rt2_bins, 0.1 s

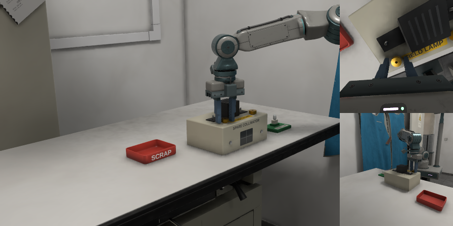R 589 91 107, 1 -1 -100, -49 -87 0, 35. Camera -75 1117 431, 64 -73 -24, -76 -65 -4

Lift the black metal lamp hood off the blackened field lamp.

0 128 128 132 127 127 129 173
